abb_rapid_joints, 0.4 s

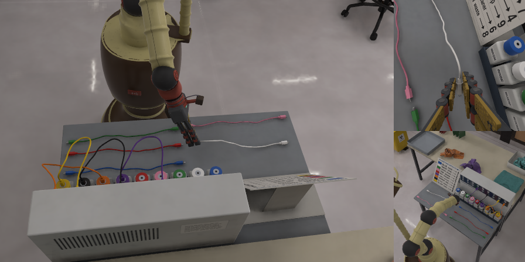R joints -22 -23 85 68 33 35 83, 527 294 819, 19 41 -89, 97 3 22, 14. Torso joints 86. Base. Camera 1243 291 1904, -57 1 -82, -10 99 8
MoveAbsJ [-21.9,-23.4,84.5,67.6,32.9,35.2,82.9], vmax, fine, tool0;
g_MoveTo 14.0;
Set_torso [86.0];
Set_base [0.0,0.0,0.0];

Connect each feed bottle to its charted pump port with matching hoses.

MoveAbsJ [-11.1,-34.3,96.1,71.5,80.6,39.1,43.3], vmax, fine, tool0;
g_MoveTo 0.4;
Set_torso [88.8];
Set_base [0.2,0.1,0.0];
